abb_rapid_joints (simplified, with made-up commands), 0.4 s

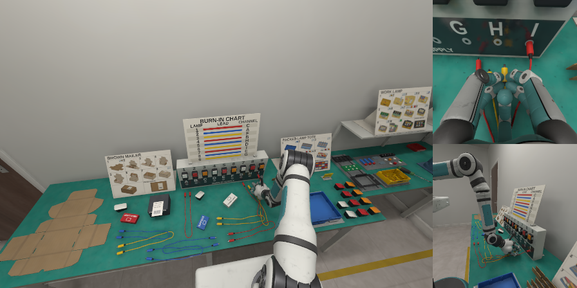R joints 29 73 97 -36 -44 151, 657 -211 36, 79 3 -61, -47 -61 -64, 15, tips 0 -16 147, 16 -5 147, 6 5 143, 13 -17 93, -8 -4 143. Torso joints 834. Base. Camera 28 172 1010, 76 -12 -64, -16 -99 0
MoveAbsJ [28.9,73.4,97.2,-35.9,-44.4,150.9], v10, fine, tool0;
g_MoveTo 14.8;
Set_thumb [0.0,-16.5,146.6];
Set_index [15.6,-5.5,146.8];
Set_middle [6.4,5.3,142.5];
Set_ring [12.6,-17.3,93.4];
Set_little [-7.5,-3.9,142.8];
Set_torso [833.6];
Set_base [0.0,0.0,0.0];

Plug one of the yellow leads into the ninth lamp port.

MoveAbsJ [31.7,59.7,108.4,-39.4,-41.7,153.8], v300, fine, tool0;
g_MoveTo 12.5;
Set_thumb [0.0,-16.4,146.2];
Set_index [15.6,-5.2,145.9];
Set_middle [-3.5,-3.7,134.0];
Set_ring [12.7,-17.4,93.4];
Set_little [3.7,2.3,134.8];
Set_base [-0.1,0.0,0.0];
